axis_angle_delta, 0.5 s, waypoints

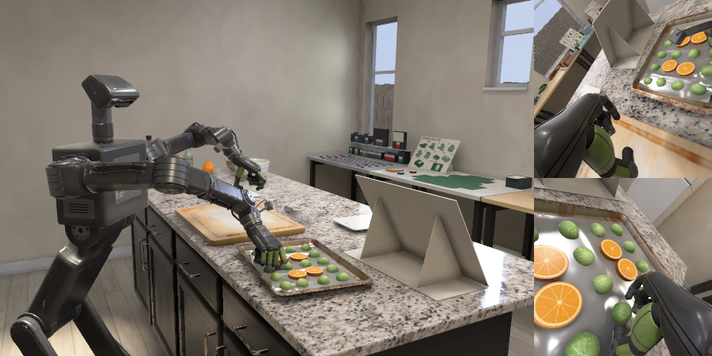R 576 -27 7, -1 0 -100, 87 -50 -1, 27, tips 15 17 107, 16 75 108, 6 44 70, -10 41 62, -22 40 56. L 430 282 178, 1 1 -100, -100 0 -1, 30, tips 16 -16 107, 16 -78 107, 7 -43 74, -10 -40 66, -21 -39 59. Base. Camera 870 -1322 534, -22 96 -18, 97 23 0

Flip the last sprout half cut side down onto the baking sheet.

right position: -0.4 -0.6 4.7; rotation: -0.04 0.04 1.00 0.5; gripper: 2.9; thumb: 0.1 -0.1 0.0; index: 0.0 0.3 -0.1; middle: 0.0 0.0 0.4; ring: 0.0 0.0 0.5; little: 0.1 -0.1 0.3
left position: 0.0 0.0 0.0; gripper: 3.0; thumb: 0.0 -0.1 0.0; index: 0.0 0.1 0.0; middle: 0.0 0.0 0.0; ring: 0.0 0.0 0.0; little: 0.0 -0.1 0.0
base: 0.0 0.0 0.0
